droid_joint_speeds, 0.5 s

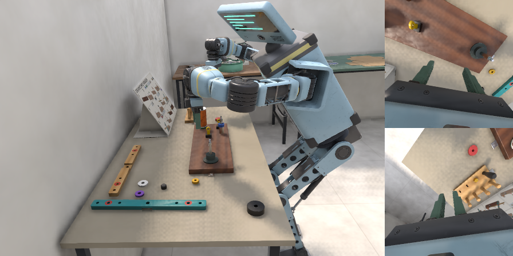R joints 129 71 -78 122 -77 105 -97, 411 -340 210, 0 1 -100, 50 87 1, 20. L joints 130 46 -91 108 97 -93 72, 497 214 156, 0 0 -100, -18 98 0, 70. Torso joints 340. Base. Camera 420 1377 617, 8 -92 -38, -100 -5 -7

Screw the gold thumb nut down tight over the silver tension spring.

[-0.02, 0.00, -0.01, 0.01, -0.02, -0.02, 0.00, 0.82, -0.18, 0.55, -0.05, -0.08, -0.19, 0.10, -0.64, 0.36, 0.008, 0.000, 0.000, 0.000]
